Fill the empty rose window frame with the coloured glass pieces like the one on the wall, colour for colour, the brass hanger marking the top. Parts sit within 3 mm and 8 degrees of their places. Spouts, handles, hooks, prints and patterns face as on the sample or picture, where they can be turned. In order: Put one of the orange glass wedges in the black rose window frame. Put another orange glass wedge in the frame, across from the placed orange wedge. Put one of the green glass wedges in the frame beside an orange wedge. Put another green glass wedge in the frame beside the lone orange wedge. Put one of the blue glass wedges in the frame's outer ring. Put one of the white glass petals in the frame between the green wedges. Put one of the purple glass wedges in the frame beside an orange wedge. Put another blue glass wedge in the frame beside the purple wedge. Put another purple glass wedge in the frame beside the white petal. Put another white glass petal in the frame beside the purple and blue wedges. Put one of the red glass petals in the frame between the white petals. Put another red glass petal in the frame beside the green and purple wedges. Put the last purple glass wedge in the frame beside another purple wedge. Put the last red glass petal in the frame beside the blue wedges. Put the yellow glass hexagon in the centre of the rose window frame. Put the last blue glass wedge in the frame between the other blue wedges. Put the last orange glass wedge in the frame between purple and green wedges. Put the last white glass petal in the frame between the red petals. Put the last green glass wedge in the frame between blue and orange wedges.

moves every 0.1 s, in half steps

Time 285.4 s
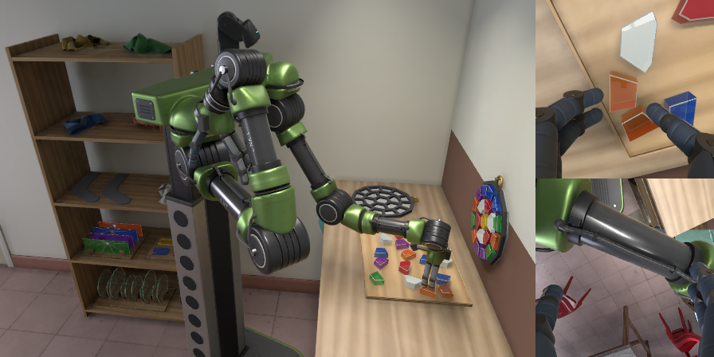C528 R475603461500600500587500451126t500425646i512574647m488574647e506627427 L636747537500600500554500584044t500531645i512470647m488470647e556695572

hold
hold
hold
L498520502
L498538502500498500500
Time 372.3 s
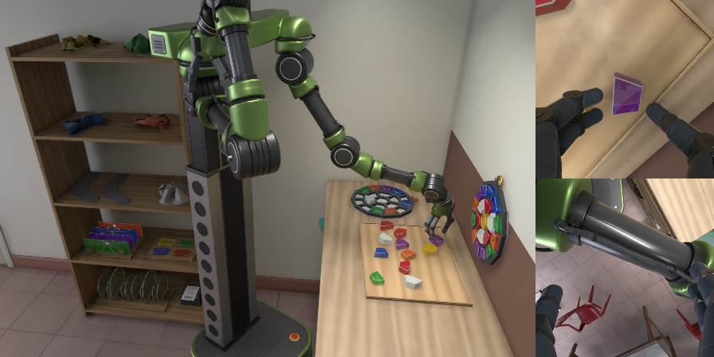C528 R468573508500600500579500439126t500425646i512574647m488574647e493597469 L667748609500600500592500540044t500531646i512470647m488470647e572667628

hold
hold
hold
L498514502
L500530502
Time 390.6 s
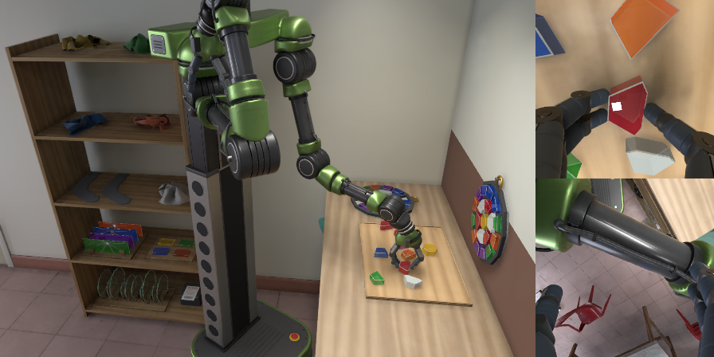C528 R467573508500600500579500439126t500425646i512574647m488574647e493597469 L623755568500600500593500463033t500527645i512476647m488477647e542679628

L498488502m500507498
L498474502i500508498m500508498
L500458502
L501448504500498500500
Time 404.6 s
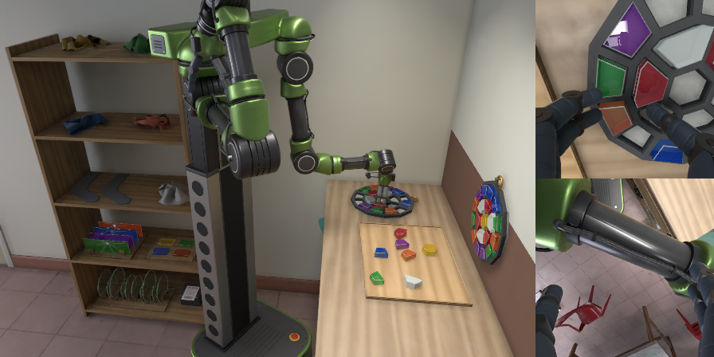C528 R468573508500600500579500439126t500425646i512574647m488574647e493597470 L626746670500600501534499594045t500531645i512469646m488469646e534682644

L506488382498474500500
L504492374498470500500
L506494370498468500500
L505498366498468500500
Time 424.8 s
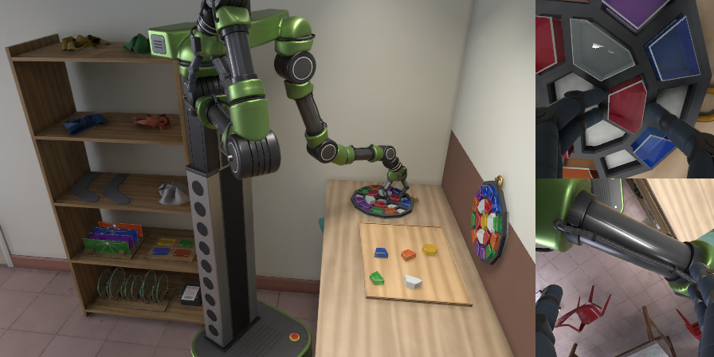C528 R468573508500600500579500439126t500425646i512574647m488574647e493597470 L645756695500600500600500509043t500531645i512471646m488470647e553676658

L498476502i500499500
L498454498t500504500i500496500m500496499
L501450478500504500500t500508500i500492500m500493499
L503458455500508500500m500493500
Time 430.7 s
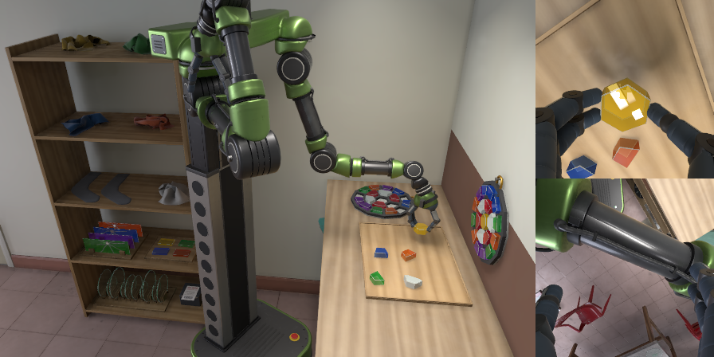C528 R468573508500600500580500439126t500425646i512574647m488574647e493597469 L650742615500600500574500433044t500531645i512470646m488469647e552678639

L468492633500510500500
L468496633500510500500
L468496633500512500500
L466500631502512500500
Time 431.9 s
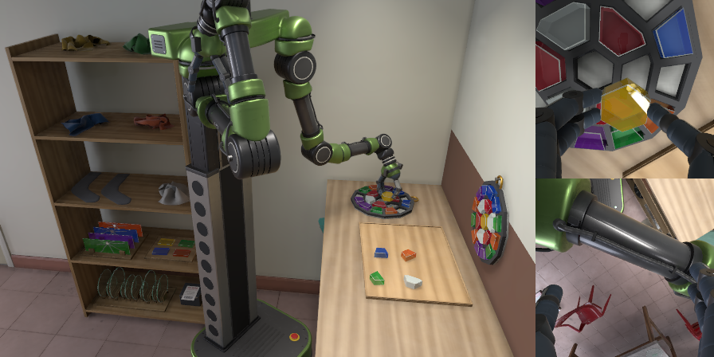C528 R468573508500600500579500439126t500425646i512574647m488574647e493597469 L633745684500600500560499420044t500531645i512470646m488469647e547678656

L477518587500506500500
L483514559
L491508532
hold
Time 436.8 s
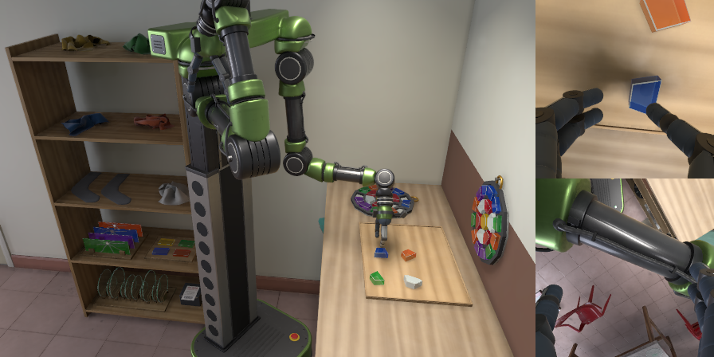C528 R467573508500600500580500439126t500425646i512574647m488574647e493597470 L607747595500600501489501401044t500531645i512470647m488470647e528682642

L489510457498508500500
L495504481
hold
hold
hold
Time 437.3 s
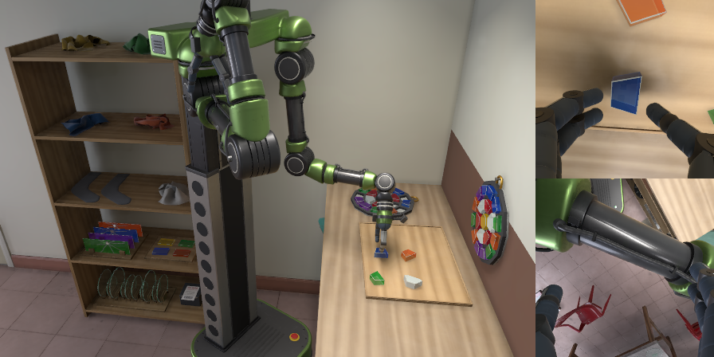C528 R467573508500600500580500439126t500425646i512574647m488574647e493597469 L606748590500600500487500401044t500531645i512470647m488470647e529682641

hold
hold
L501500504
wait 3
L502514502
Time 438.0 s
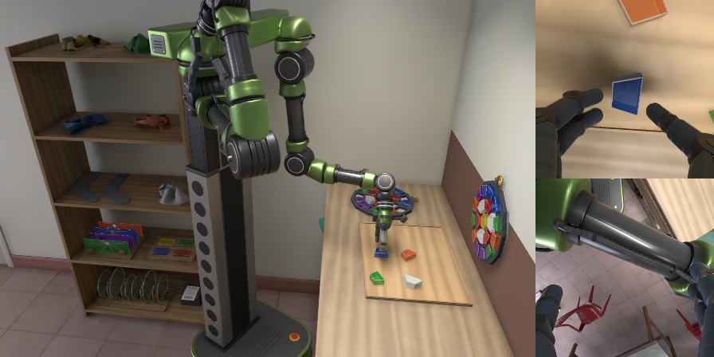C528 R467573508500600500579500439126t500425646i512574647m488574647e493597469 L606748591500600500487500401044t500531645i512470647m488470647e529682641

L504528501500498500500
L502534502
L500528500t500497500i500504500m500504500
L500518500t500496500i500505500m500505500
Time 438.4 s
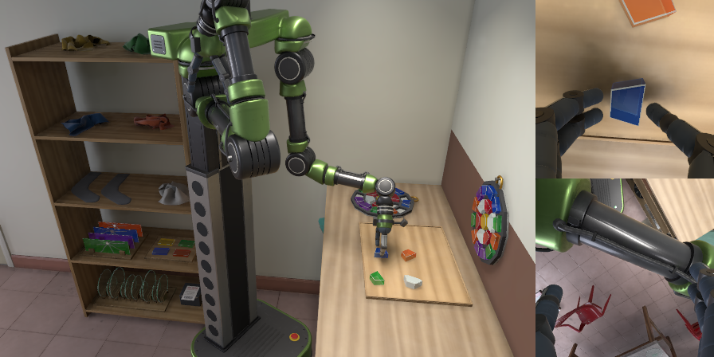C528 R468573508500600500579500439126t500425646i512574647m488574647e493597469 L606754591500600500487500401043t500531645i512470647m488471647e530682641

L500510500t500496500i500505500m500505500
L500504502t500496500i500505500m500505500
L498502502t500496500i500505500m500505500
Lt500496500i500505500m500505500
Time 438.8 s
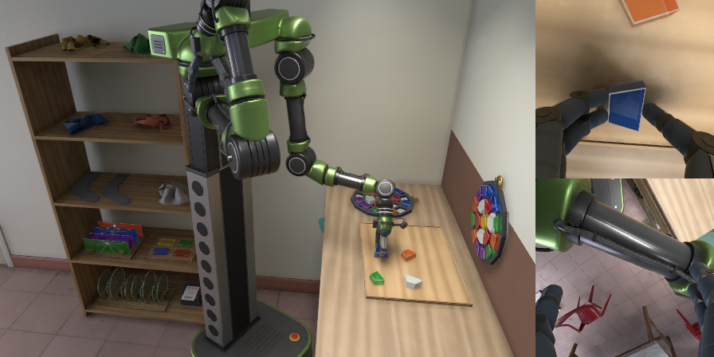C528 R467573508500600500579500439126t500425646i512574647m488574647e493597469 L607755591500600500488500401032t500526645i512477647m488477647e531682640

Lt500500501i500501500m500501500
Lt500496499i500503499m500503499
L498498502t500492497i500505498m500505498
L498490502t500490497i500507498m500507498
L498476502
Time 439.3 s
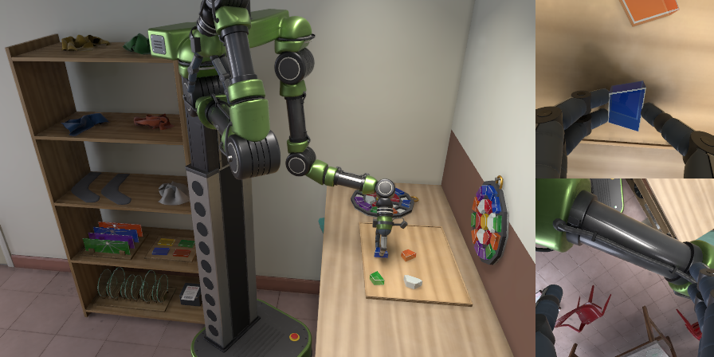C528 R468573508500600500579500439126t500425646i512574647m488574647e493597469 L606754591500600500487500401030t500525645i512477646m488477647e530682641

L500460502i500508498m500508498
L501448504500498500500
L504448515500488500500
L511456529500478500500
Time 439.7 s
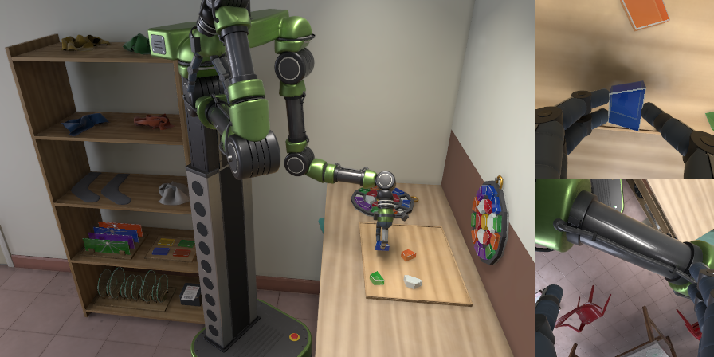C528 R467573508500600500579500439126t500425646i512574647m488574647e493597469 L607746592500600500492500400030t500525645i512477646m488478647e529682641

L521468545500466500500
L527476558500460500500
L534484574500454500500
L539488583500454500500
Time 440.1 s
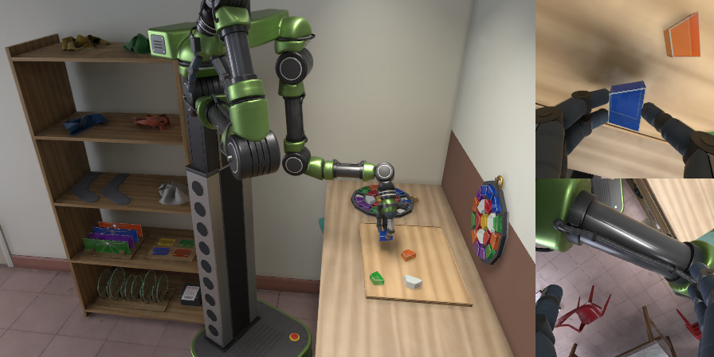C528 R467573508500600500579500439126t500425646i512574647m488574647e493597469 L612742603500600500516500401030t500525645i512478646m488478647e526682642

L545492594500454500500
L548494602500454498500
L552496609502452500500
L553498615502452500500
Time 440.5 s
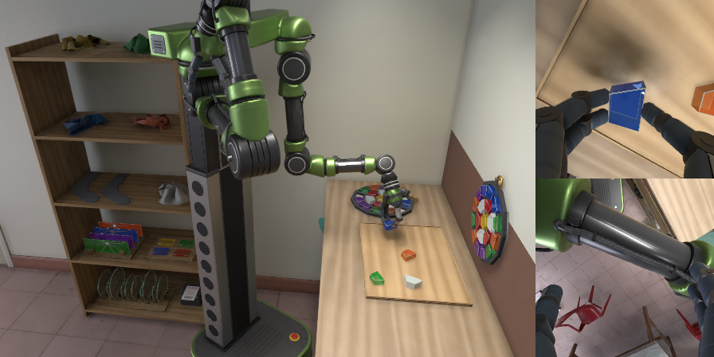C528 R467573508500600500579500439126t500425646i512574647m488574647e493597469 L621741621500600499544500410030t500525645i512478646m488478647e527682643

L555498619502454500500
L555500621502454500500
L558500623502454500500
L558502623502454500500
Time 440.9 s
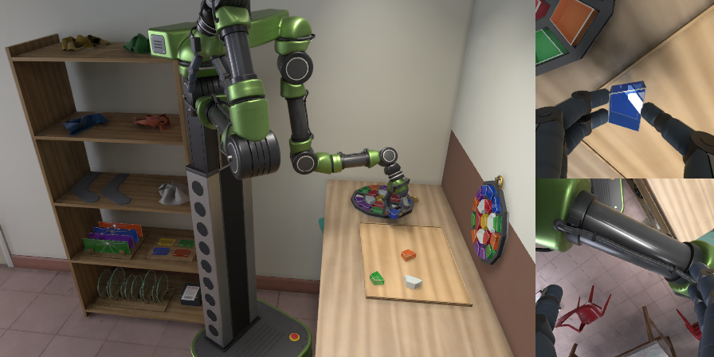C528 R468573508500600500579500439126t500425646i512574647m488574647e493597469 L632741642499600499568500427030t500525645i512478646m488478647e533682644

L558500623502454498500
L558502623502454498500
L555502621500452500500
L555502617500452500500
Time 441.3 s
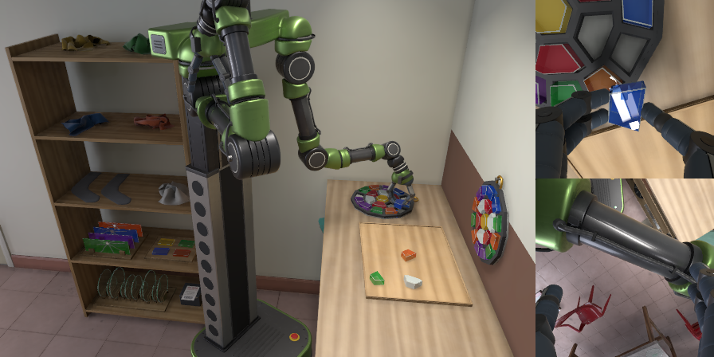C528 R468573508500600500579500439126t500425646i512574647m488574647e493597469 L642742664499600499586500450030t500525645i512478646m488478646e543680649

L552504613502452500500
L549506608502454500500
L546506600502454500500
L543508592502454498500
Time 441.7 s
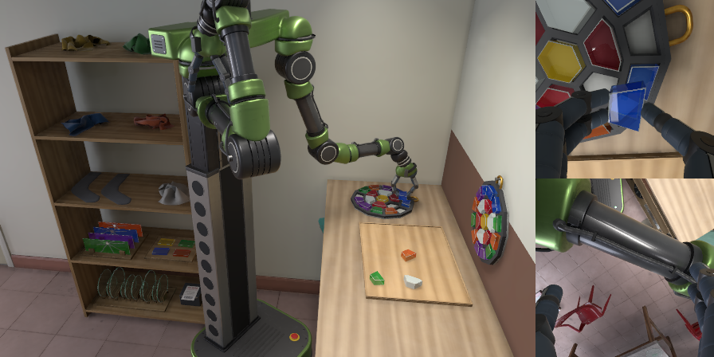C528 R468573508500600500579500439126t500425646i512574647m488574647e493597469 L651744683499600499597500477030t500525645i512478646m488478646e554676655

L537510581502454498500
L532512572502454500500
L525514557502458500500
L519516544502466500500
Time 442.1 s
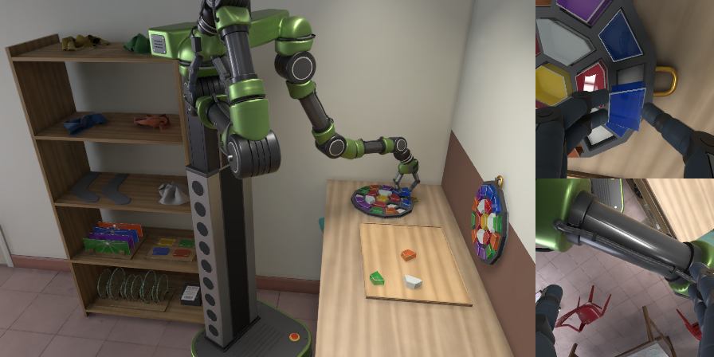C528 R468573508500600500579500439126t500425646i512574647m488574647e493597469 L657746695500600499600500504030t500525645i512478646m488478646e562672660

L510512525502480500500
hold
L498500502
L500498500500500498500
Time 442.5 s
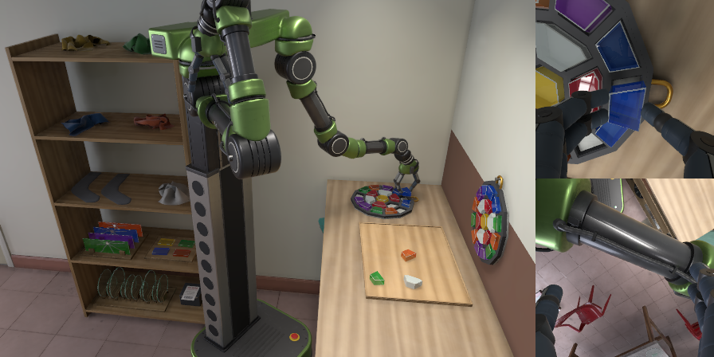C528 R468573508500600500579500439126t500425646i512574647m488574647e493597469 L658748697500600500599500510030t500525645i512478646m488478646e564671662

hold
L498496500
hold
hold
L496512501
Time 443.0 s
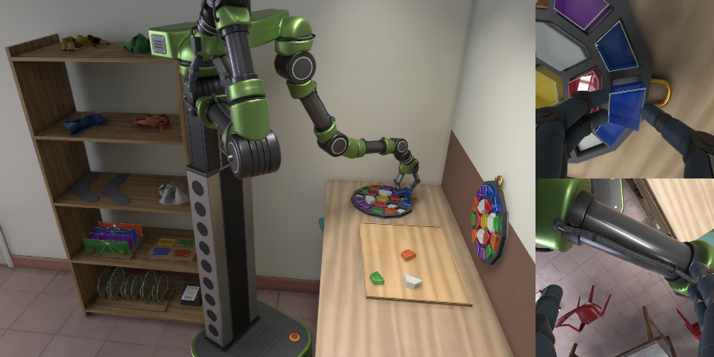C528 R468573508500600500579500439126t500425646i512574647m488574647e493597469 L658748697500600500599500510030t500525645i512478646m488478646e564671662

L496524499
L496532499
L498532498t500493498i500506498m500506498
L498524500t500498500i500502500m500502500
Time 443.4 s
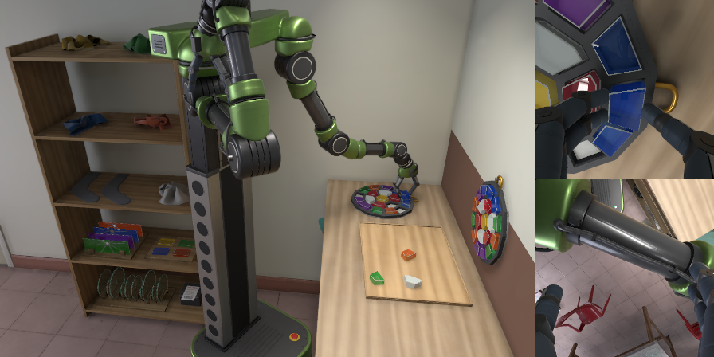C528 R468573508500600500579500439126t500425646i512574647m488574647e493597469 L658753697500600500599500510030t500525645i512477646m488478646e565670662

L498516500t500501500i500499500m500499500
L500506500t500502500i500498500m500498500
Lt500502500i500497500m500497500
L500500500
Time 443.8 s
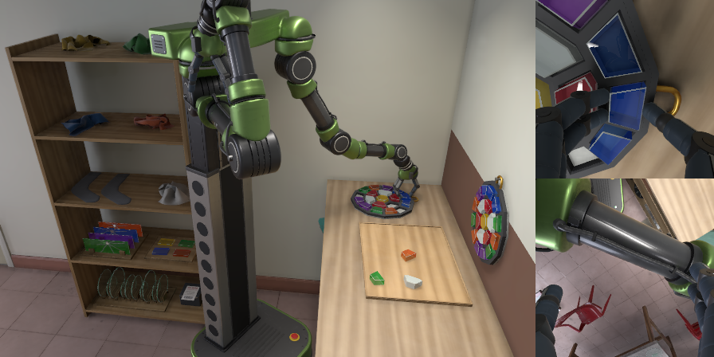C528 R468573508500600500579500439126t500425646i512574647m488574647e493597469 L659755697500600500599500510034t500527645i512476647m488476647e567669663

hold
Li500498500m500498500
Li500498500m500498500
hold
L496496501i500497500m500497500
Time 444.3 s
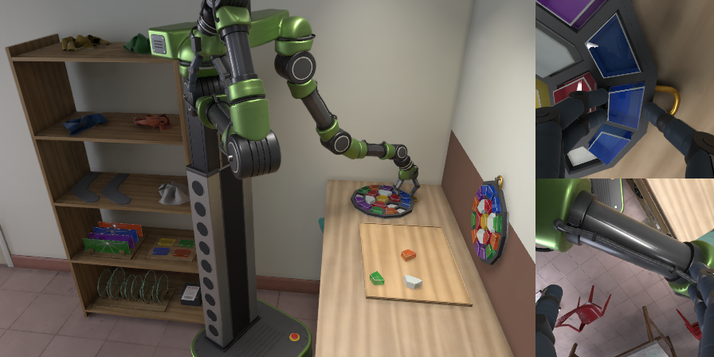C528 R468573508500600500579500439126t500425646i512574647m488574647e493597469 L659755697500600500599500510035t500528645i512475646m488475646e567669663

L496478501
L493458497t500503500i500493500m500493500
L491452479500506500500
L487460455500512500500t500503500i500497500m500497500
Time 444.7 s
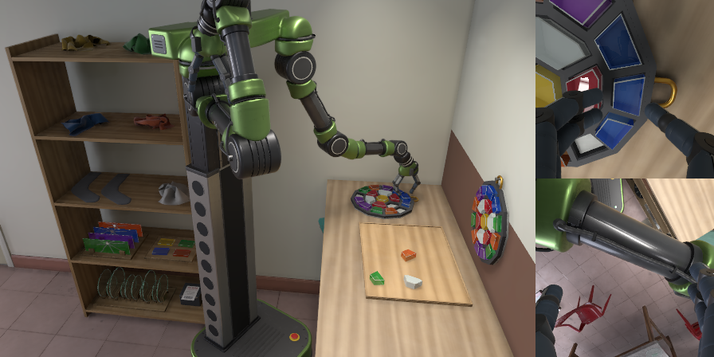C528 R468573508500600500579500439126t500425646i512574647m488574647e493597469 L658749695500600500600500508044t500530645i512469646m488469646e564671661

L481470430500518500500
L476478413500522500500i500501500
L471484395500528500500
L469488383498532500500
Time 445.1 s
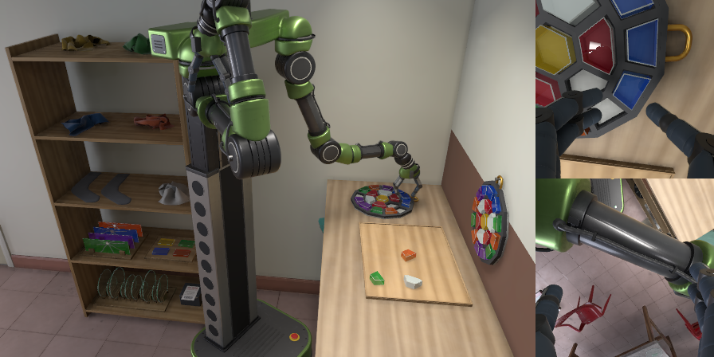C528 R468573508500600500579500439126t500425646i512574647m488574647e493597470 L654745679500600500600500494045t500531645i512469646m488469646e556676655

L468492375498538500500
L468494371498540500500
L465496370500542500500
L465496370500544500500
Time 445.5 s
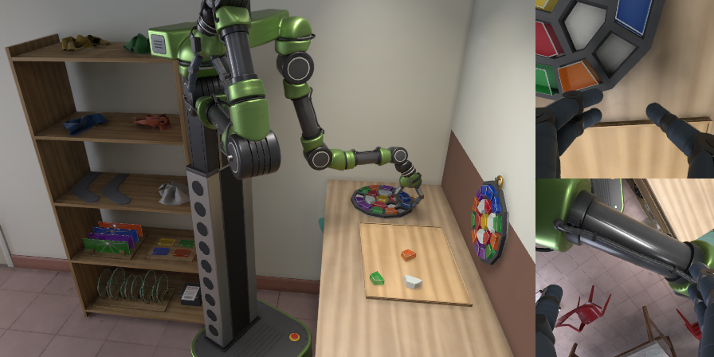C528 R468573508500600500580500439126t500425646i512574647m488574647e493597470 L648744656500600500595500469045t500531645i512470646m488469646e548679648

L465498370498546500500
L467498369498546500500
L467502369498546500500
L467502369498544500500
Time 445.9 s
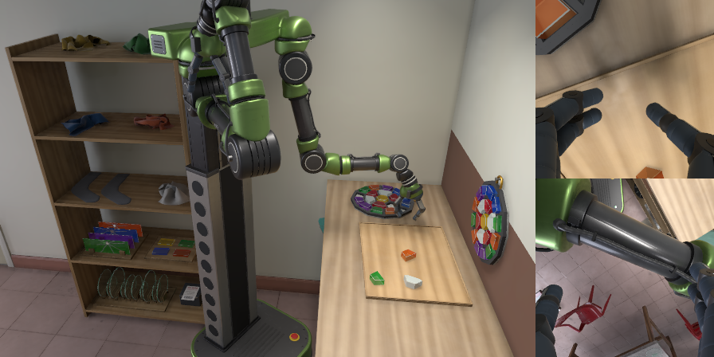C528 R468573508500600500580500439126t500425646i512574647m488574647e493597470 L642744632500600501582500443045t500531645i512470646m488469646e542680644

L466502372498544500500
L466504372498542500500
L468504373498540500500
L468506375498536500500
